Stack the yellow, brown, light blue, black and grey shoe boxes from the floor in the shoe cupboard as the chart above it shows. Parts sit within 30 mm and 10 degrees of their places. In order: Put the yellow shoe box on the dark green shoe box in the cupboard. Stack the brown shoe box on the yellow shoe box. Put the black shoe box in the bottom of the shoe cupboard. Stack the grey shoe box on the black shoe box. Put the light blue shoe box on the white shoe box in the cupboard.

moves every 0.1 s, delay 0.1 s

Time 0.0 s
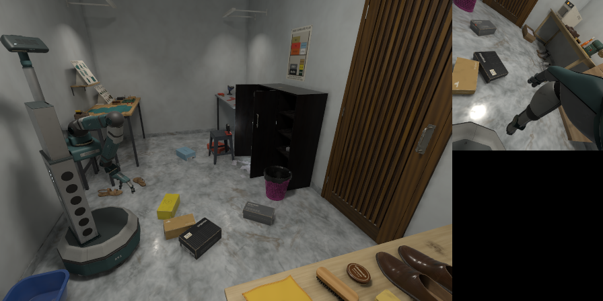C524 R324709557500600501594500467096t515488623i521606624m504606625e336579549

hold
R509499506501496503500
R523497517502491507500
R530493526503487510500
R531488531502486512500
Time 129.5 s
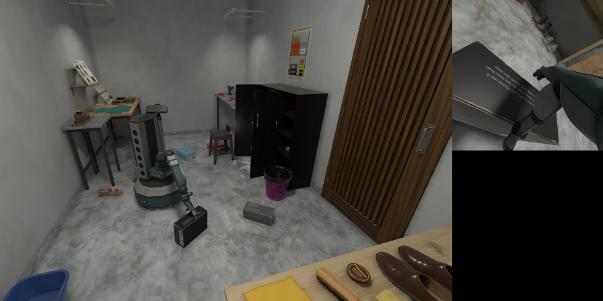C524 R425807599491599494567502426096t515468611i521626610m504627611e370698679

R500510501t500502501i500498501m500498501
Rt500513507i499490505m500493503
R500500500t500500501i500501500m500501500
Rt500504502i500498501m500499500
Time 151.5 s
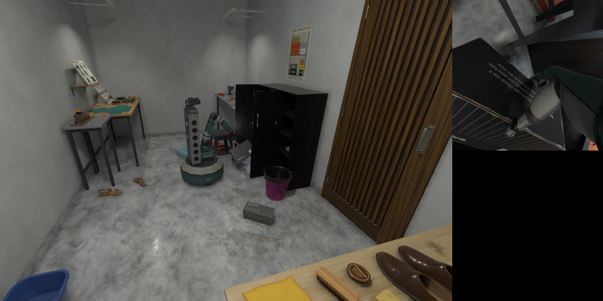C524 R543774915561572467497544590096t516484621i521609623m505607626e461660876

R502508499492484492500
R502509499492484492500
R502509499492484492500
R502509499492485492500
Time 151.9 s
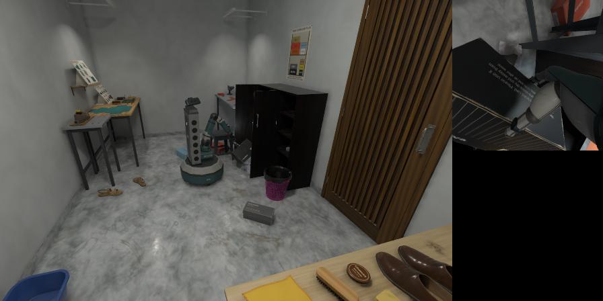C524 R544778915575561475482555581096t516484621i521609623m505607626e463661877

R502509499492485492500
R502510499491485492500
R504510500492485491500
R505512501492485490500
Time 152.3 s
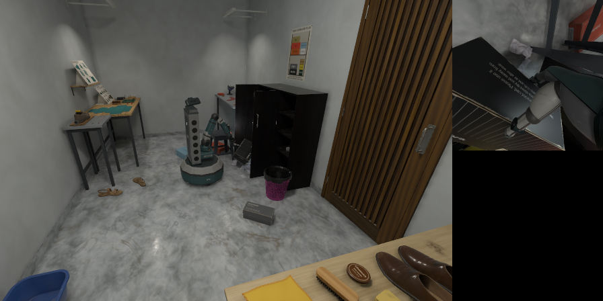C524 R546782916587548489471569567096t516484621i521609623m505607626e467663880

R506514501492486490500
R507517502491486490500
R508519504491486490500
R509521505492486489500
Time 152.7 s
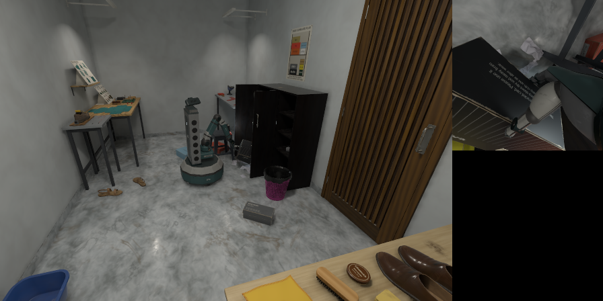C524 R549788918593536502469579553096t516484621i521609623m505607626e472666883

R511523506492487488500
R512525507492487488500
R513527508492488488500
R515528510492488487500
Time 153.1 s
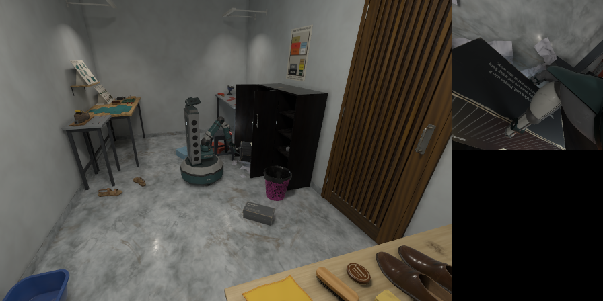C524 R554798922596521518474589537096t516484621i521609623m505607626e483675889

R516530511492488486500
R517532512492489486500
R517534513492489486500t495528503i499465506
R516532512493491487500
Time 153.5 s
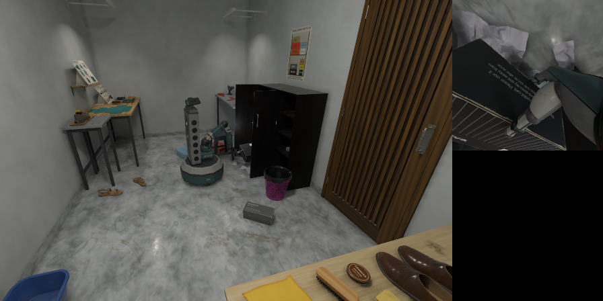C524 R561810927594505533487597522096t516484621i521609623m505607626e495690896

R510519507496494492500
R504506503498498497500
R501500501500500499500
hold
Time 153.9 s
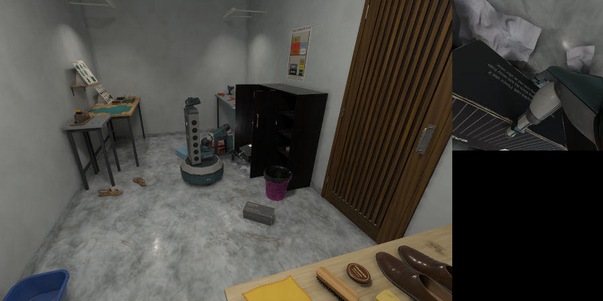C524 R564817930592498540495599515096t515484621i521609623m505607626e501702899

hold
R517504509499500501500
R535509517498500502500
R542509519
